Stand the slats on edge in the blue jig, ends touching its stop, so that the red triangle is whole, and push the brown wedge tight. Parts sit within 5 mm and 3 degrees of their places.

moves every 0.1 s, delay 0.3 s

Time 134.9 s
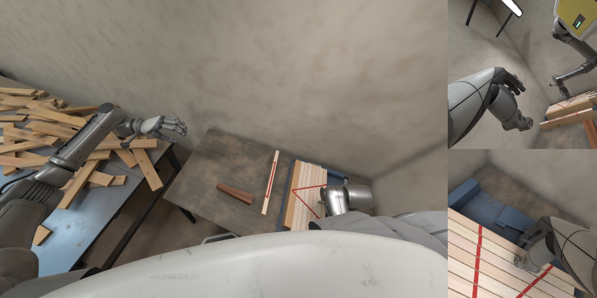C554 R623684302467590528584542465025t515530634i525571636m507571636r488571631e588635213 L454620352579560493439580499062t512489634i525410635m506410636r489410631e375598277 E490554

R500497499500501499500r501500500
R501492498499500498500m499498499
R500484497497499493500
R498478494495497487500
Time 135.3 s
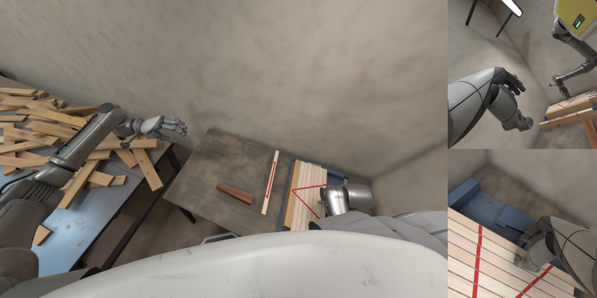C554 R623684302467590528584542464024t515531634i525571636m507571636r488571631e588635213 L454620352579560493439580499062t512489634i525410635m506410636r489410631e375598277 E490554

R489475489494492483500e506495491
R478476484493487482500m501500500e506491483
R469481479494483483500e502488474
R465486477495480486500e500485470
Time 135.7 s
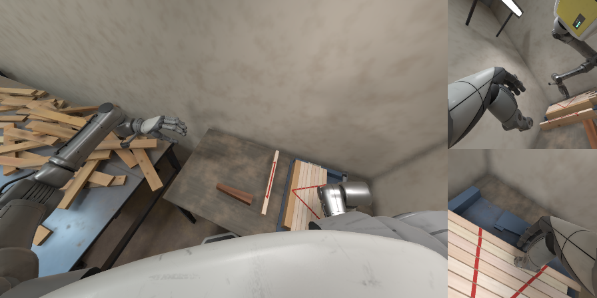C554 R623677300480595522590527466023t515531634i525570636m506570635r489571631e590633211 L454620352579560493439580499062t512489634i525410635m506410636r489410631e375598277 E490554

R471491481497484491500e500486475
R482494487498489495500
R492498493499494498500
hold
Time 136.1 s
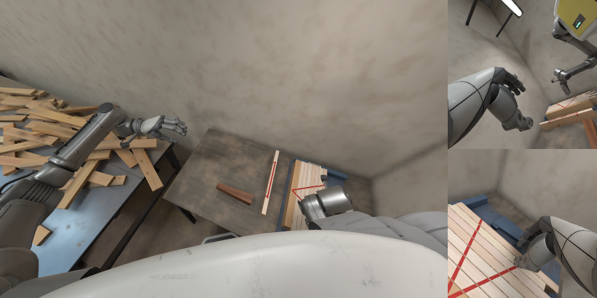C554 R611670291499599512599502488023t515531634i525570635m507570635r489571631e590627199 L454619352579560493440580499062t512489634i525410635m506410636r489410631e376598278 E490554

R500500499
hold
hold
B500500495
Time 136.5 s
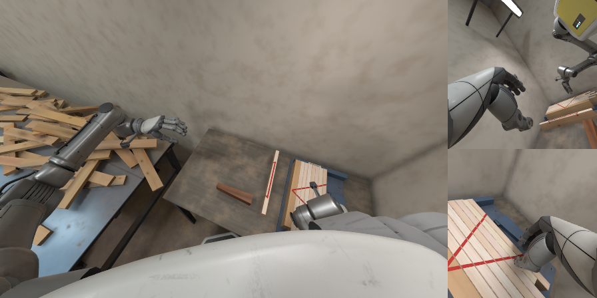C554 R607669289502599511600499496023t515531634i525570635m507570635r489571631e590626197 L454620352579560493439580499062t512489634i525410635m506410636r489410631e376598278 E490554

B499500487
B499499478
B498499469
B498499460
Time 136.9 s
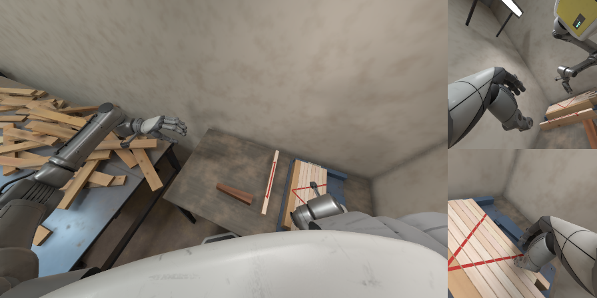C554 R607669289501599511600499496023t515531634i525570635m507570635r489571631e590626196 L454620352579560493440580499062t512489634i525410635m506410636r489410631e376598278 E490554

B497499451
B497499444
B497499438
B497498433
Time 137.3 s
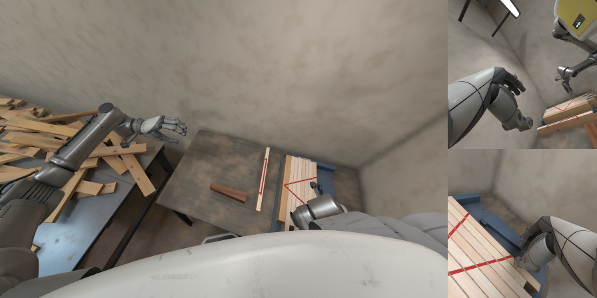C554 R607669289501599511600499496023t515531634i525570635m507570635r489571631e590626195 L454620352579560493440580499062t512489634i525410635m506410636r489410631e377598280 E490554

B496498427
B496498423
B496498421
B495498420
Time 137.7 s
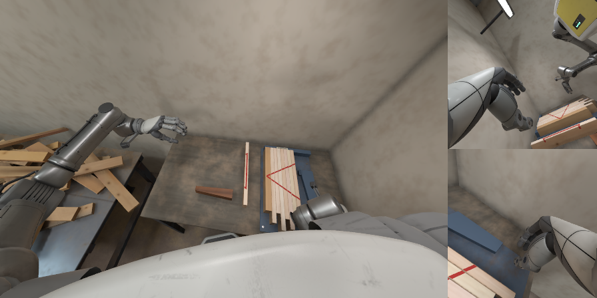C554 R607669289501599511600499496023t515531634i525570635m507570635r489571631e590626194 L454620352579560493440580499062t512489634i525410635m506410636r489410631e378598281 E490554

B495499420
B496499421
B496498423
B496498425
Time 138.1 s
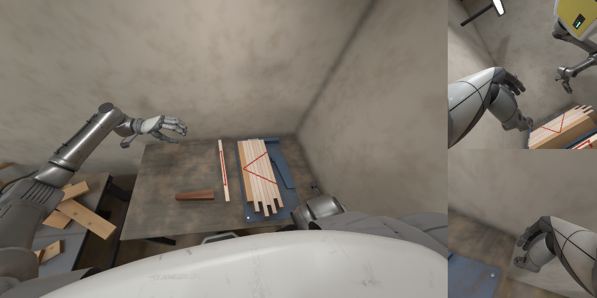C554 R607669289501599511600499496023t515531634i525570635m507570635r489571631e590626194 L454620352579560493439580499062t512489634i525410635m506410636r489410631e377598281 E490554

B496498429
B497499434
B497499441
B497499447
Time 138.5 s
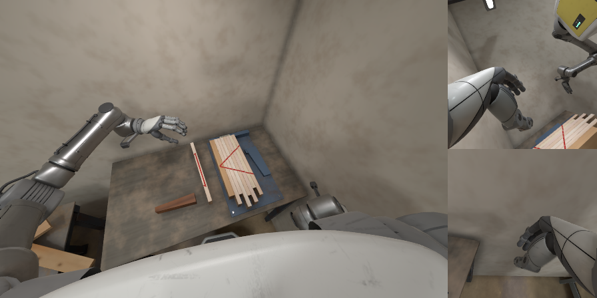C554 R607669289501599511600499496023t515531634i525570635m507570635r489571631e590626194 L454620352579560493439580499062t512489634i525410635m506410636r489410631e377598281 E490554

B497499455
B498499463
B499499472
B499499481
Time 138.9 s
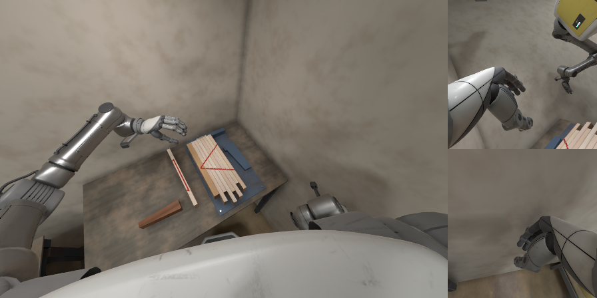C554 R607669289501599511600499496023t515531634i525570635m507570635r489571631e590626196 L454620352579560493439580499062t512489634i525410635m506410636r489410631e377598279 E490554

B499500490
hold
hold
hold
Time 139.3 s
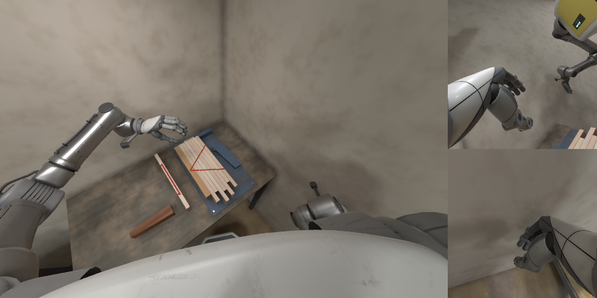C554 R607669289501599511600499496023t515531634i525570635m507570635r489571631e590626197 L454620352579560493439580499062t512489634i525410635m506410636r489410631e376598278 E490554

hold
hold
L497507496500497504500t500497501i500502500m500502500r500502500
L492516493500494509500t501494501i500506500m500506500r500506500
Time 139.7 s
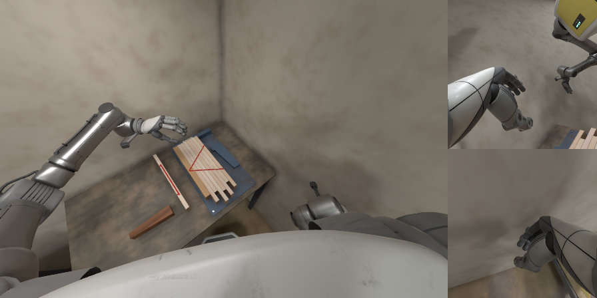C554 R607669289501599511600499496023t515531634i525570635m507570635r489571631e591626197 L454620352579560493439580499062t512489634i525410635m506410636r489410631e376598278 E490554

L485528489499490515500t501491500i500509500m500509500r500509500
L480539485497486520500t502490500i500510500m500511500r500510500e474485472
L477547483496483524500t502490500i500511500m500511500r500510500e472479472
L476550484494482526500t502490500i500511500m500511500r500511500e475475477
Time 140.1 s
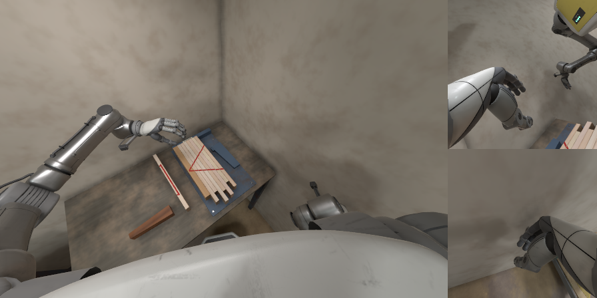C554 R607669289501599511600499496023t515531634i525570635m507570635r489571631e590626197 L452625351574568497432574495054t513485634i525414635m506414636r489414631e370597271 E490554

L476551484492482526500t501492500i500505500m500506500r500505500e480472486
L476552485491482525500t501497500i500504500m500504500r500504500
L476551486490483524500t500501500
L479548488490484521500t500493498i499506499m500503499
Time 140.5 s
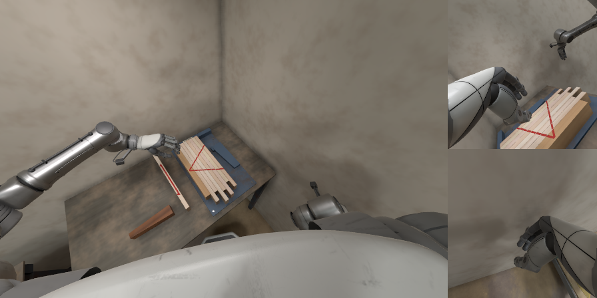C554 R607668289501599511600499496023t515531634i525570635m507570635r489571631e591626198 L440647345544589505415544470028t515472634i525428636m506428636r489427631e360586262 E490554

L484544490492487516500t500499500i499500500m500500499
L489539493494491512500t500499500i500499500
L494529496496495507500m500499500
L498517499499498503500
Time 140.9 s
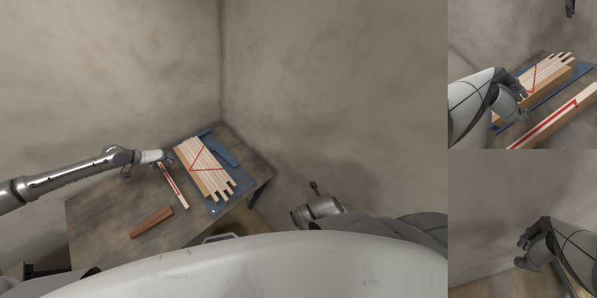C554 R607669289501599511600499496023t515531634i525570635m507570635r489571631e590626197 L429670339513599497417510445020t516468633i525432635m506431635r489429631e359584263 E490554

L500507499
L500502499
hold
hold
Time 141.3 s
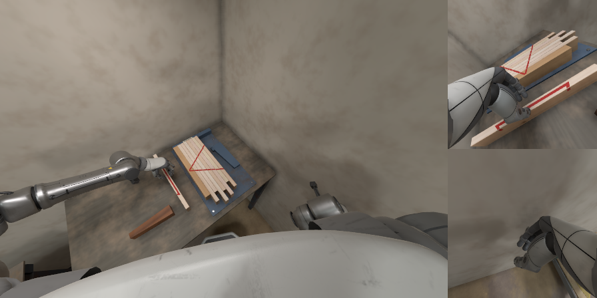C554 R607669289501599511600499496023t515531634i525570635m507570635r489571631e591626197 L426681337505600493420500440022t515469634i525430635m506430635r489429631e362589263 E490554

hold
hold
L501499500
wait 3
L501504499
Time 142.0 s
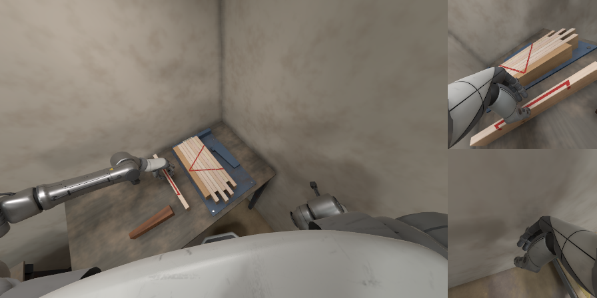C554 R607669289501599511600499496023t515531634i525570635m507570635r489571631e591626197 L426681338505600493420500440022t515469634i525430635m506430635r489429631e362589263 E490554

L501509498
L501513498
L501514499
L502511499
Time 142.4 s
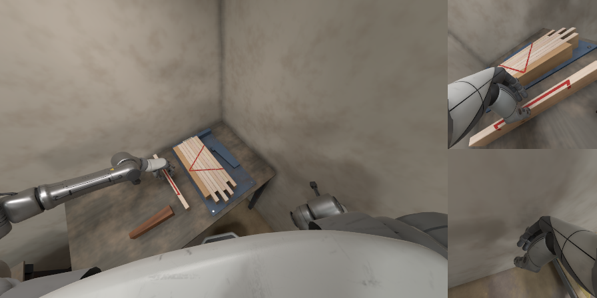C554 R607669289501599511600499496023t515531634i525570635m507570635r489571631e590626197 L426683337505600493420500440022t515469634i525430635m506430635r489429631e362590263 E490554

L501507499
L500503499
hold
hold
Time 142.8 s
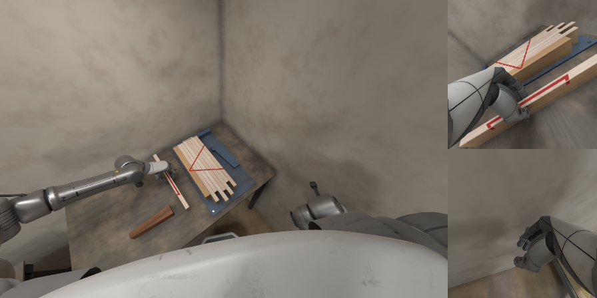C554 R607669289501599511600499496023t515531634i525570635m507570635r489571631e590626197 L427689337505600493420500440022t515469634i525430635m506430635r489429631e364593263 E490554

hold
Lt500497500i500503500m500503500r500504500
Lt501496500i500505500m500504500r500505500
Li500505500m500504500r500505500
Lt500501500i500500499m500504500r500505500
Lt500493498i499504498m500501499
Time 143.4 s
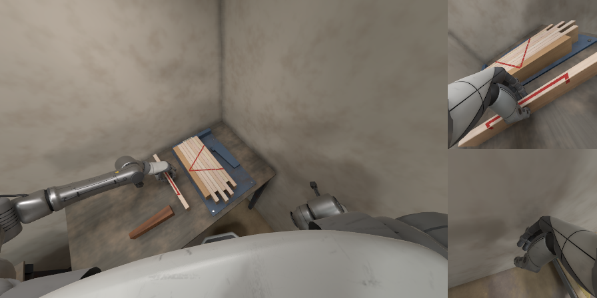C554 R607669289501599511600499496023t515531634i525570635m507570635r489571631e590626197 L426689337505600493420500440019t516467634i525432635m506431635r489431631e364593263 E490554

Lt502479493i498511496m500503498r500503499
Lt504467487i498517494m500506497r500505498
Lt504466485i498518493m500508496r500506498
L501497499t504468486i498519493
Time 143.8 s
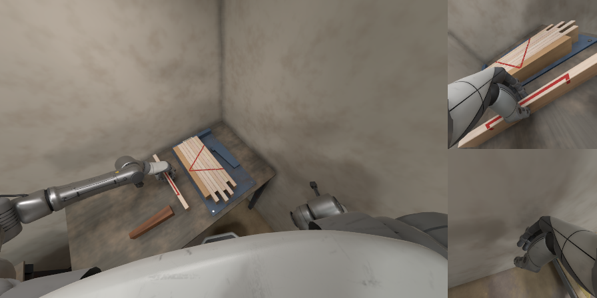C554 R607669289501599511600499496023t515531634i525570635m507570635r489571631e590626197 L426689337505600493420500440017t516467634i525434635m506434635r489435632e364593263 E490554

L501493499t503468486m499508497
L501483500t503468486
L501470500t503468486
L502460501t503468486
